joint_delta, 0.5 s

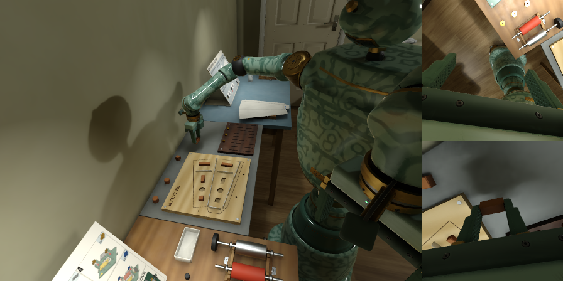R joints 51 79 -69 84 106 -77 77, 392 -553 68, 1 0 -100, -78 -63 0, 37. L joints 140 50 -113 97 160 -123 85, 450 291 443, 0 0 -100, 0 -100 0, 110. Torso joints 354. Base. Camera 678 357 762, -30 -74 -60, -90 43 -8

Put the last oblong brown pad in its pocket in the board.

R539466454688424451712464 L499500500500499501499500
